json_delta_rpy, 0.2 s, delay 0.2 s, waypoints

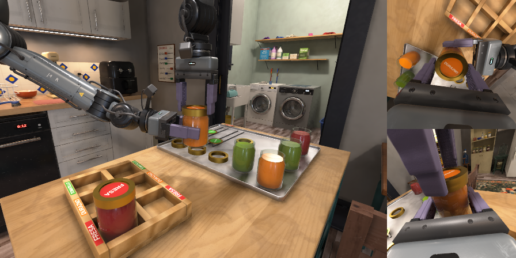R 385 164 173, 68 73 -9, 73 -68 0, 73. L 380 159 229, 0 0 -100, -84 -54 0, 72. Base. Camera 809 -109 330, -81 50 -30, 52 86 1

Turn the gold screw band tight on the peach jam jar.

{"right": {"position": {"x": 0.0, "y": 0.2, "z": -0.2}, "rotation": {"roll": 0.0, "pitch": 0.1, "yaw": 0.1}, "grip": 1.00}, "left": {"position": {"x": -0.6, "y": 0.4, "z": 1.1}, "rotation": {"roll": 0.1, "pitch": 0.7, "yaw": -4.8}, "grip": 0.64}, "base": {"forward": -0.4, "left": 0.2, "turn_left": 0.0}}
